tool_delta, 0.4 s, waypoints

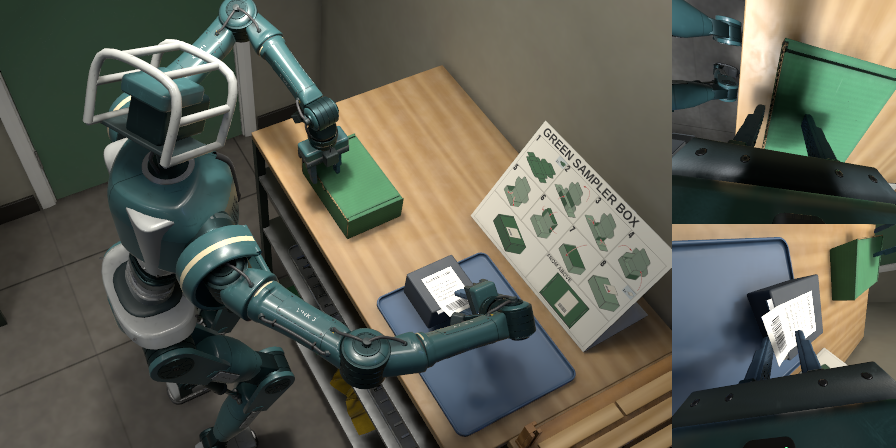R 312 1387 806, -29 74 60, -34 -67 66, 31. L 16 1408 1171, 6 100 3, 87 -6 48, 52. Base. Camera 1490, 2 81 59, 100 -3 0

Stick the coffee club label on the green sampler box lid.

R500501499500500500477 L500500501500500500500 B500500500
